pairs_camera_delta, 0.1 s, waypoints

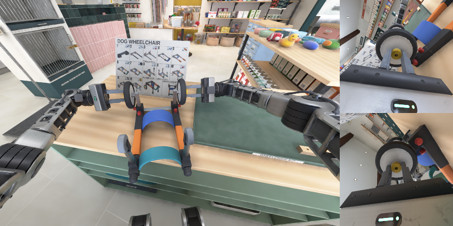R 79 -99 533, -99 7 -8, 6 98 17, 26. L -204 -76 510, 99 -8 8, 5 93 36, 27. Base. Head -7 43. Camera 406, 0 -73 -69

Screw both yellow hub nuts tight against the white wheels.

R: position x=+0 y=+1 z=+0 rotation rx=+0.1 ry=+0.1 rz=-0.3 grip=-10 | L: position x=-1 y=+1 z=+1 rotation rx=+0.0 ry=-0.1 rz=+0.2 grip=-10 | base forward=+0 left=+0 turn_left=+0.0 | head pan=+0.1 tilt=-0.2
